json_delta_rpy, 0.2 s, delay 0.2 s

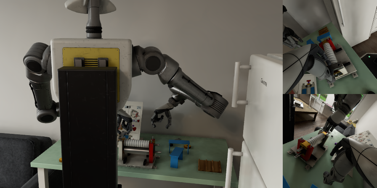R 446 -325 168, -12 6 -99, 2 100 6, 37, tips 13 13 129, 16 86 128, 6 47 80, -11 43 71. L 363 -102 151, -9 16 -98, 12 98 15, 5, tips 17 -36 122, 19 -66 124, 7 -49 68, -11 -46 61. Base. Camera -1130 -167 707, 98 -3 -21, -3 -100 1

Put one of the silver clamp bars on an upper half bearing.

{"right": {"grip": 0.20, "thumb": {"thumb_x": 0.8, "thumb_y": 3.1, "thumb_z": -0.5}, "index": {"index_x": -0.7, "index_y": 1.2, "index_z": 0.7}}, "left": {"position": {"x": -0.6, "y": -1.1, "z": -1.8}, "rotation": {"roll": 0.6, "pitch": 1.9, "yaw": -1.8}, "grip": 0.00, "thumb": {"thumb_x": 0.0, "thumb_y": 0.0, "thumb_z": -1.0}}}
